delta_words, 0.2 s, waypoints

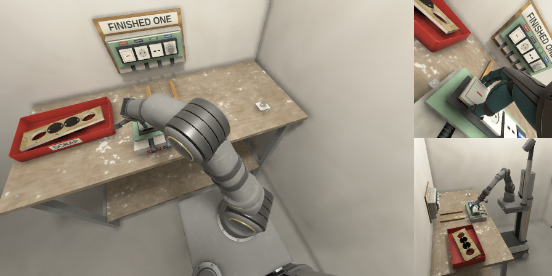R -270 538 460, 1 100 6, -33 -5 94, 53, tips 12 8 104, 20 73 105, 5 73 105. Base. Camera 642, 0 82 57, 100 0 0

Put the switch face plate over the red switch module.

R left 1 down 6 tipaway 2 tipright 1 close 15t503538489i499480498m499480495
